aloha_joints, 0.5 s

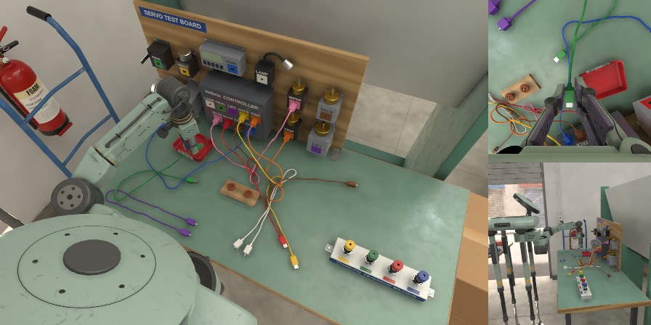R joints -87 104 76 100 -107 -100 13, 630 273 141, 1 -1 -100, 50 87 0, 17. Torso joints 597. Base. Camera 144 -228 1008, 48 30 -83, 45 -89 -6
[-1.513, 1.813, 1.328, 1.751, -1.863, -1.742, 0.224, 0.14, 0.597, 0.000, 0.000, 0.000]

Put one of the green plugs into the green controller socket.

[-1.243, 1.872, 1.437, 1.411, -1.832, -1.696, -0.190, 0.00, 0.597, 0.000, 0.000, 0.000]
